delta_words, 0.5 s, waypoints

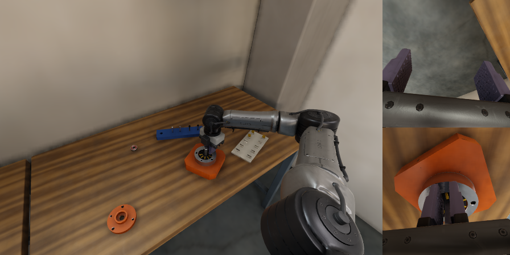R 85 584 547, 0 100 0, 68 0 -73, 13. L -366 359 -72, 0 100 0, 26 0 97, 94. Base. Head -75 40. Camera 1517, 0 65 76, 100 0 0

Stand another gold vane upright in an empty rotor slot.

R right 43 up 18 away 30 ccw 20 L right 0
